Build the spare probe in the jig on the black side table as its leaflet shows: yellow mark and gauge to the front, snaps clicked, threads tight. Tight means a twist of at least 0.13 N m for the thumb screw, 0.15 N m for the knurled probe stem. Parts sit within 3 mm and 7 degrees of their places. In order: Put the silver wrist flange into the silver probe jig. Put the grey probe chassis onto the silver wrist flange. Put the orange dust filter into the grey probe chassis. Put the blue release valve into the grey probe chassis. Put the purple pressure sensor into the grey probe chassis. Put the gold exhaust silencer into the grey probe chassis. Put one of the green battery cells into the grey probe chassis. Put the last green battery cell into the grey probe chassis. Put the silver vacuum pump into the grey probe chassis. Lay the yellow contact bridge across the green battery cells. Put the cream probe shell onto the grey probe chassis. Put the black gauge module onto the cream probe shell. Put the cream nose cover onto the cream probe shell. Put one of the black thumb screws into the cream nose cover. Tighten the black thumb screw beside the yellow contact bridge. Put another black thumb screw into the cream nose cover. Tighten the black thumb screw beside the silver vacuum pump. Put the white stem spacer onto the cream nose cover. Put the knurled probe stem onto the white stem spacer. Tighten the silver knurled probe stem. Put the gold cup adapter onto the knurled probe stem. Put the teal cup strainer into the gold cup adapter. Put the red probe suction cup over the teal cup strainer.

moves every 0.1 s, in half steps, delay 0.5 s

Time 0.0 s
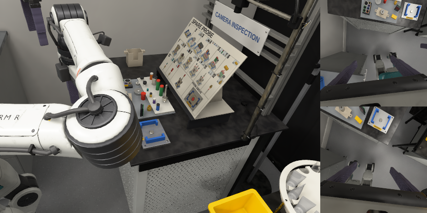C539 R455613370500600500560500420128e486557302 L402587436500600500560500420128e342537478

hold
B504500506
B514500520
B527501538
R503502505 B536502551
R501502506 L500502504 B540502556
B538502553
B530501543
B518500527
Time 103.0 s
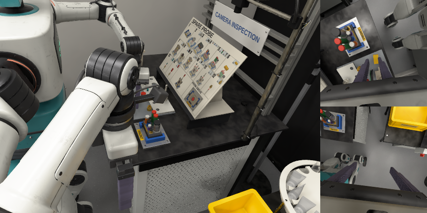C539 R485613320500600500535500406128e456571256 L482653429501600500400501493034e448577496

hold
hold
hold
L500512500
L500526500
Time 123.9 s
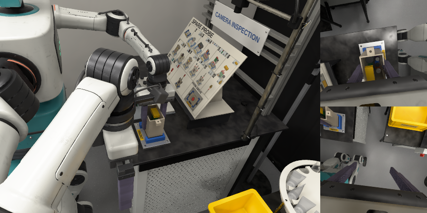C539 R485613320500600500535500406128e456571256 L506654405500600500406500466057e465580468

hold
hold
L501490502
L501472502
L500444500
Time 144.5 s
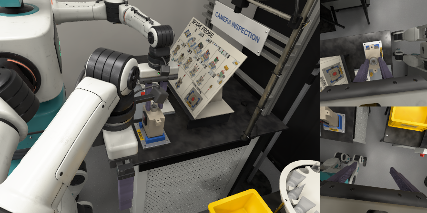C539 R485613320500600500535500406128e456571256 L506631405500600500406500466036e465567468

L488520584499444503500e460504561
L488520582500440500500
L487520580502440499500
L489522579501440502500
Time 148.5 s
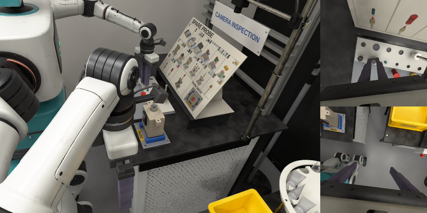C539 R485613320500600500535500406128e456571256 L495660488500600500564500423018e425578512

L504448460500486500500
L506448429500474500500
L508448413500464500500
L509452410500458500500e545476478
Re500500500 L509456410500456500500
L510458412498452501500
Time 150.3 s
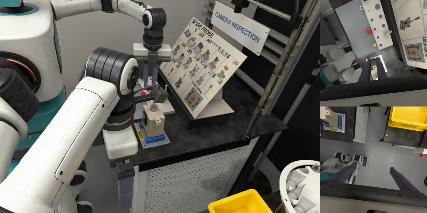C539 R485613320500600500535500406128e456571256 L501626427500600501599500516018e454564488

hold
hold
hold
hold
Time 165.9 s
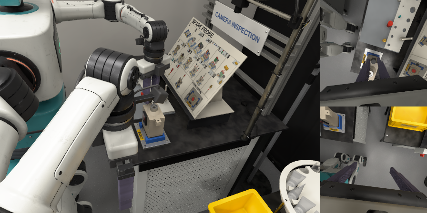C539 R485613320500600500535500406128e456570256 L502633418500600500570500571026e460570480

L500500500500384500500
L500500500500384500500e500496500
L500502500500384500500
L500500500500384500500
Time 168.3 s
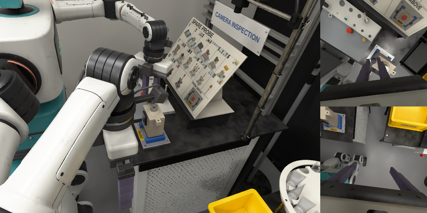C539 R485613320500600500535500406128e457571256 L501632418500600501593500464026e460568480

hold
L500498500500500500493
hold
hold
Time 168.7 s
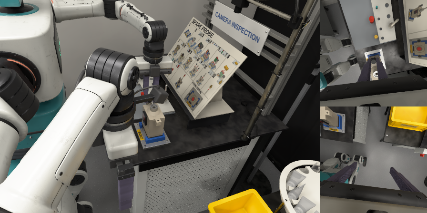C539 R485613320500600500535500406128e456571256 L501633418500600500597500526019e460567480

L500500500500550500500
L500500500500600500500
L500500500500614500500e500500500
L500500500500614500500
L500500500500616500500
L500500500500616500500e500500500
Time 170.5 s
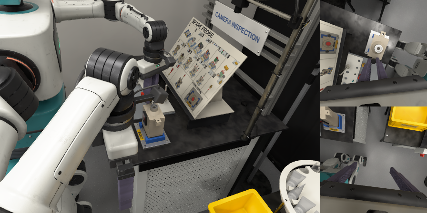C539 R485613320500600500535500406128e456570256 L501633418500600500424500435019e460569480

L500500500500616500500
L500500500500616500500
L500500500500616500500e498498501
L500500500500616500500
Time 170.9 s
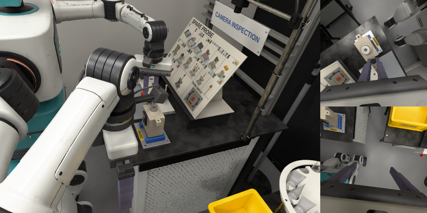C539 R485613320500600500535500406128e456571256 L501633418500600500402500518019e460569480

L500500500500616500500
L500500500500616500500e500498500
L500500500500616500500
L500500500500608500510
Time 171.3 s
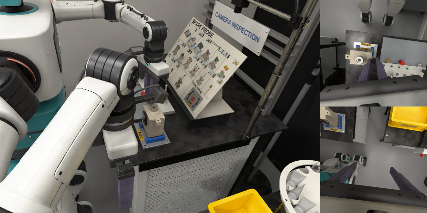C539 R485613320500600500535500406128e456570256 L501633418500600500452500588019e460570480

L500500500500566500508
L500500500500522500500
hold
hold
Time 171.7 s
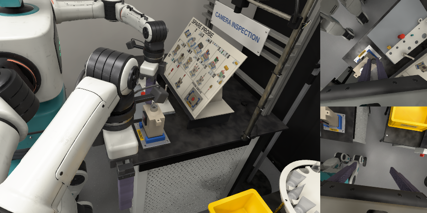C539 R485613320500600500535500406128e456571256 L501633418500600500538500593019e460569480

hold
L500500500500492500500
L500500500500450500500
L500500500500406500500e500496500
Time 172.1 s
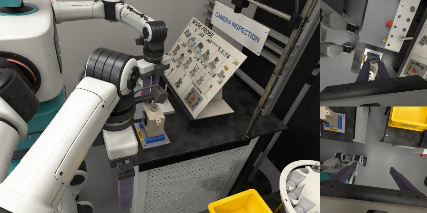C539 R485613320500600500535500406128e456571256 L501633418500600500571500570027e460570480

L500500500500388500500
L500500500500386500500
L500500500500386500500e498498501
L500500500500384500500
L500500500500384500500
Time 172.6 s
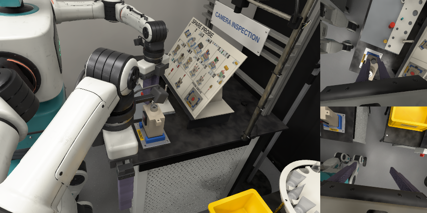C539 R485613320500600500535500406128e456571256 L501633418500600500559500581027e460570480

L500500500500384500500e500496500
L500500500500384500500
L500500500500384500500
L498500501500386500500e500498500
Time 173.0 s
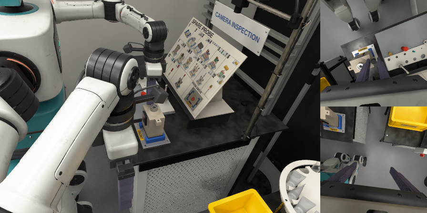C539 R485613320500600500535500406128e456571256 L501633418500600500477500597027e460570480

L500500500500386500500
L500500500500384500500
L500500500500384500500e501496497
L500498500500384500500
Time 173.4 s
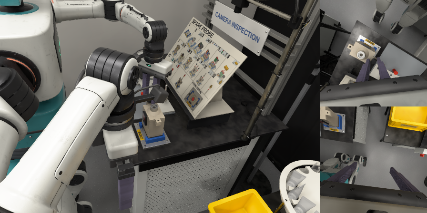C539 R485613320500600500535500406128e456570256 L502633418500600500410500543027e460569480

L500498500498384501500
L500500500498384501500e500496500
L500502500500384500500
L500500500500386500500
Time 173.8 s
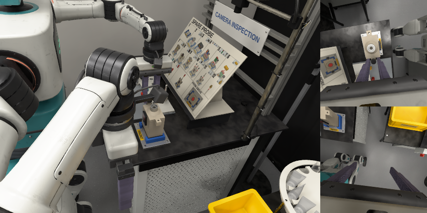C539 R485613320500600500535500406128e456570256 L501633418500600500410500457027e460570480

L500500500500386500500
L500500500500384500500e500496500
L499500498500384500500
L500500500500384500500
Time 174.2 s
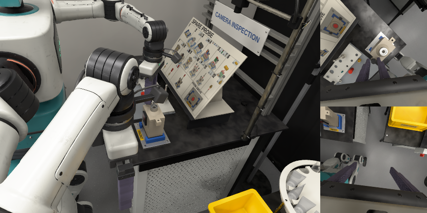C539 R485613320500600500535500406128e456571256 L501633418500600500476500403027e460569480

L500500500500384500500e498494501
L500500500500386500500
L500498500499394498486
L500498500499434498500
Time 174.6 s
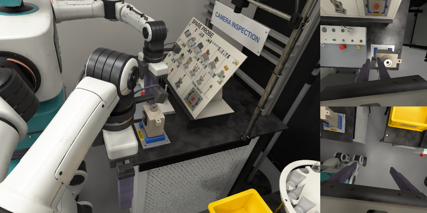C539 R485613320500600500535500406128e456570256 L501633418500600500560500420027e460568480

L500502500500476500500
hold
hold
hold
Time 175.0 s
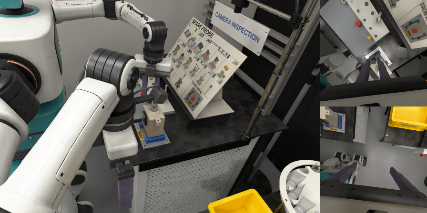C539 R485613320500600500535500406128e457572256 L501633418500600501600500496027e460568480

L500502500500502500493
hold
hold
L500502500500550500500
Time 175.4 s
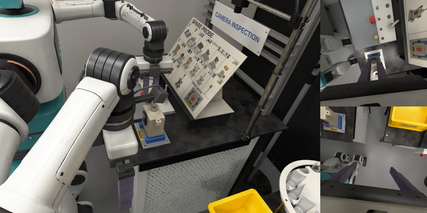C539 R485613320500600500535500406128e457571256 L501633418500600500597500526019e460568480

L500502500500598500500e500498500
L500502500500614500500
L500502500500616500500
L500502500500616500500
L500502500500616500500e500498500
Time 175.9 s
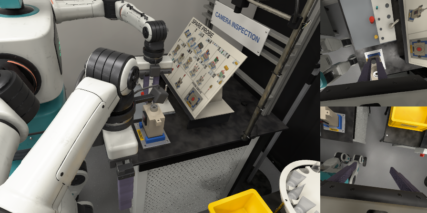C539 R485613320500600500535500406128e457571256 L501633418500600500597500525019e460568480

L502502499500616500500
L502502499501616502500
L499502498500616500500
L500502500500616500500e500498500
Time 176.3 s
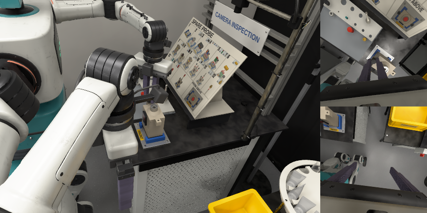C539 R485613320500600500535500406128e457571256 L501633418500600500590500457019e460568480

L500502500500616500500
L499502498500614500500
L499502498500614500500
L499502498500616500500e500498500
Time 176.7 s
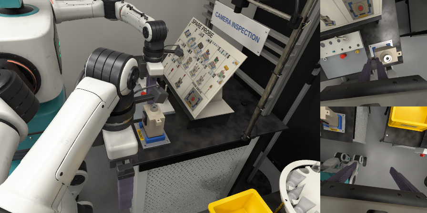C539 R485613320500600500535500406128e457571256 L501633418500600500513500401019e460568480

L500502500500616500500
L500502500500616500500
L500502500500616500500
L499502498500616500500e500502500
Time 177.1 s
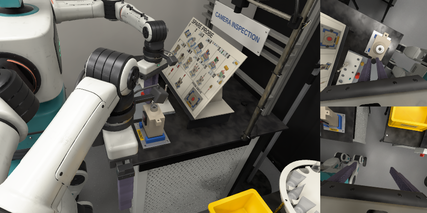C539 R485613320500600500535500406128e457571256 L501633418500600500432500427019e460569480

L499502498500616500500
L499502498500616500500
L500502500500616500500e500500500
L500502500500616500500
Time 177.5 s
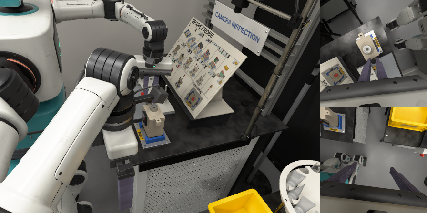C539 R485613320500600500535500406128e456571256 L501633418500600500400500496019e460569480

L500502500500616500500
L500502500500614500500
L500502500500614500500e498494501
L500502500500608500510
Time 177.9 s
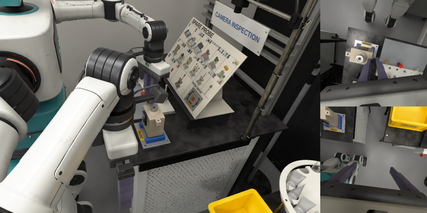C539 R485613320500600500535500406128e456571256 L501633418500600500434500575019e460570480

L500502500500568500508
hold
hold
hold
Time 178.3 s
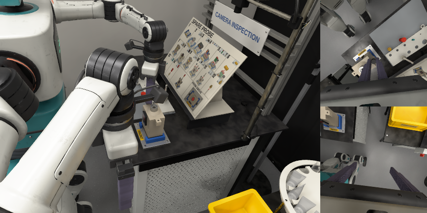C539 R485613320500600500535500406128e456570256 L501633418500600500527500596019e460570480

L500500500500500500500
L500498500500492500500
L500498500500450500500
L502500499500406500500
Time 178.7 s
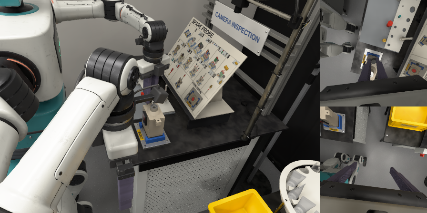C539 R485613320500600500535500406128e456571256 L501633418500600500571500570027e460569480

L500502500500388500500
L500500500500384500500e498496501
L500498500500384500500
L500498500500384500500
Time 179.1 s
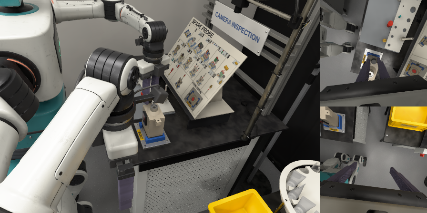C539 R485613320500600500535500406128e456571256 L501633418500600500570500572027e460569480

L500500500500384500500e500498500
L500502500500384500500
L500500500500384500500
L500500500500384500500e500498500
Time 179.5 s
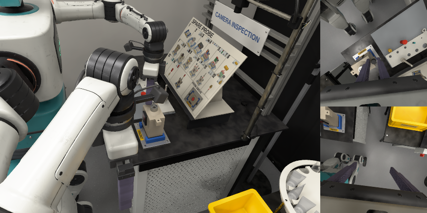C539 R485613320500600500535500406128e456571256 L501633418500600500498500600027e460570480

L500500500500384500500
L500500500500384500500
L500500500500384500500e498498501
L500500500500384500500
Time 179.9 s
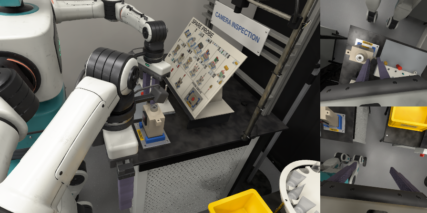C539 R485613320500600500535500406128e456571256 L501633418500600500421500561027e460569480

L500500500500384500500e500496500
L500500500500384500500
L500500500500384500500
L500500500498384501500e500498500
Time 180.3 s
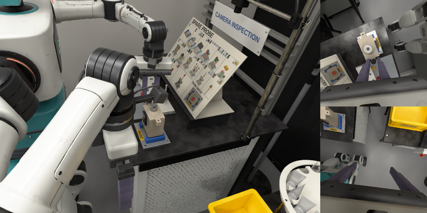C539 R485613320500600500535500406128e456570256 L501633418500600500403500477027e460570480

L500500500498384501500
L500500500500392500486
L500500500500432500500
hold
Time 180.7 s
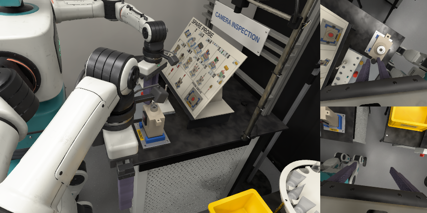C539 R485613320500600500535500406128e456570256 L501633418500600500457501410027e460569480

hold
hold
hold
L500500500500500500493
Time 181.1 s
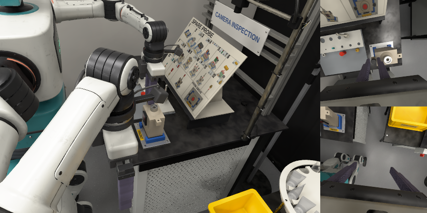C539 R485613320500600500535500406128e456570256 L501633418500600500541500409027e460569480

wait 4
L500502500
hold
hold
L500502500500544500500e500496500
L500502500500590500500
L500502500500606500500
L500502500500606500500
L502502499500606500500e501498497
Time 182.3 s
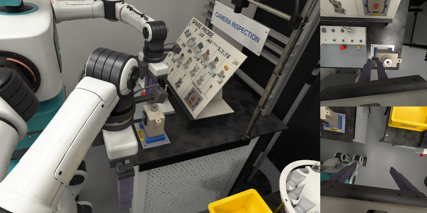C539 R485613320500600500535500406128e456570256 L501633418500600500550500413019e460569480

L502502499500606500500
L500502500500606500500
L500502500500606500500
L500502500500606500500e500498500
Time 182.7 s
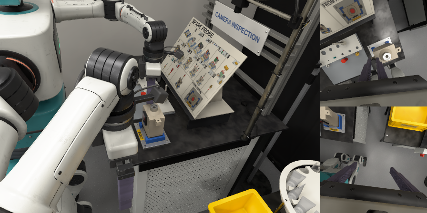C539 R485613320500600500535500406128e456570256 L501633418500600500498500400019e460569480

L499502498500606500500
L499502498500606500500
L500502500500606500500
L500502500500606500500e500500500
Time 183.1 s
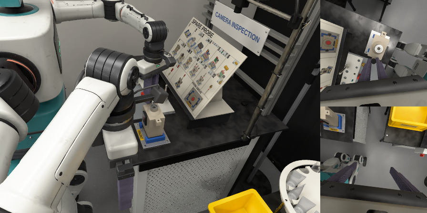C539 R485613320500600500535500406128e456571256 L501633418500600500426500433019e460569480

L500502500500606500500
L500502500500606500500
L500502500500606500500e501496497
L500502500500606500500
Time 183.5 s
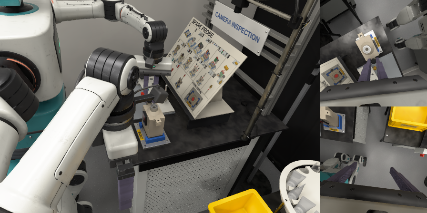C539 R485613320500600500535500406128e456571256 L501633418500600500400500507019e460569480

L500502500500600500500
L500502500500562500500
L499500498500522500500
hold
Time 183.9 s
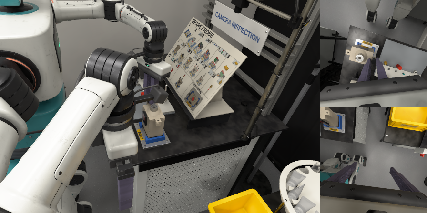C539 R485613320500600500535500406128e456570256 L501633418500600500436500577019e460570480

hold
hold
hold
hold
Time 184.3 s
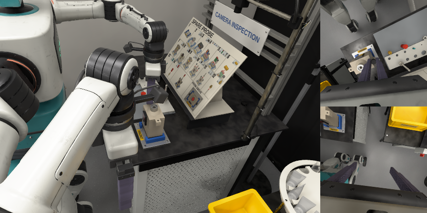C539 R485613320500600500535500406128e456571256 L501633418500600500497500600019e460570480

hold
hold
hold
hold
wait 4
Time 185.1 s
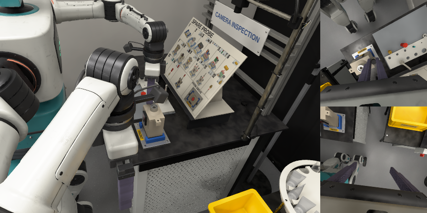C539 R485613320500600500535500406128e456571256 L501633418500600500499500600018e460570480

hold
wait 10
L502500499500504500500
L502500499500528500500
L500500500500550500500
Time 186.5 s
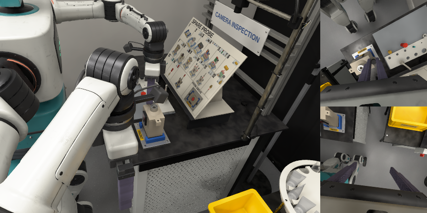C539 R485613320500600500535500406128e456571256 L501633418500600500499500600018e460570480

L500500500500538500500
L499500498500516500500
hold
hold
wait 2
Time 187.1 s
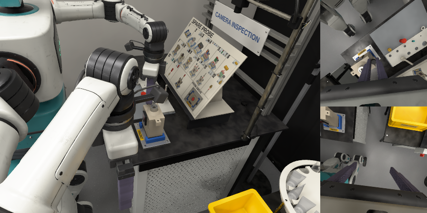C539 R485613320500600500535500406128e456571256 L501633418500600501518499598019e460570480

hold
hold
hold
hold
hold
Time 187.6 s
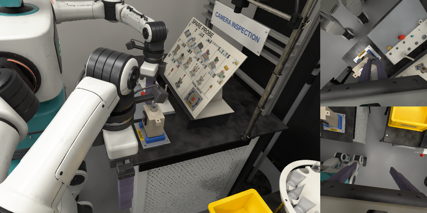C539 R485613320500600500535500406128e456571256 L501633418500600501525499597019e460570480

hold
hold
hold
hold
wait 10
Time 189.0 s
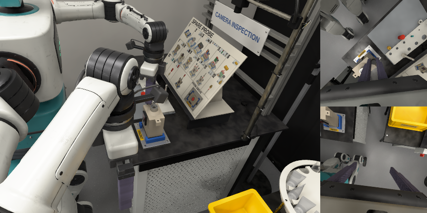C539 R485613320500600500535500406128e456571256 L501633418500600501525499597019e460570480

hold
hold
hold
hold
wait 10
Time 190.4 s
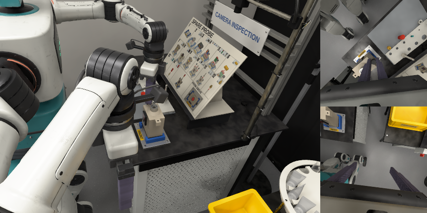C539 R485613320500600500535500406128e456571256 L501633418500600501525499597019e460570480

hold
hold
hold
hold
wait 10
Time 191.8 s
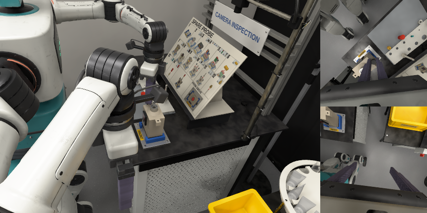C539 R485613320500600500535500406128e456571256 L501633418500600501525499597019e460570480

hold
hold
hold
hold
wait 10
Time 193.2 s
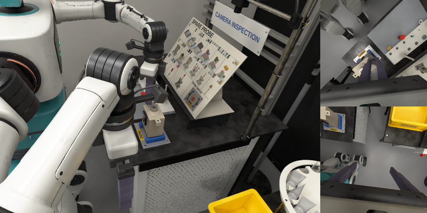C539 R485613320500600500535500406128e456571256 L501633418500600501525499597019e460570480

hold
hold
hold
hold
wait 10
